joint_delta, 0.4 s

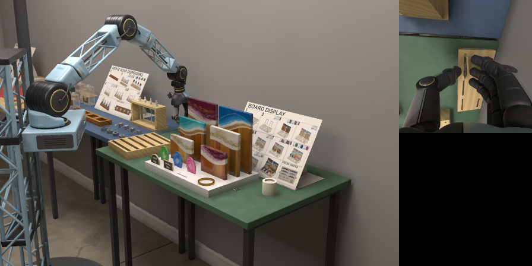R joints -49 55 -3 75 1 41 12, 652 623 61, 13 9 -99, 81 57 16, 18, tips 0 -21 176, 30 20 178, 0 20 178, -30 20 178. Torso joints 529. Base. Camera 459 -2060 812, 10 95 -29, 99 -10 0

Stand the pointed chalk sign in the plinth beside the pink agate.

R500499500500500500500482t500513498i500500500m500489497r500500500 B500500500
